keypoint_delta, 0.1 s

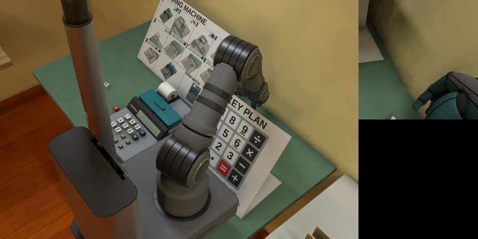R 280 1043 984, 0 100 0, 53 0 85, 16, tips 13 19 104, 13 59 106, 6 37 62. Base. Camera 1101, 1 75 66, 100 -1 0

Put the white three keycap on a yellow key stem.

R500506500t500500500i500500500m500500500 B500500500
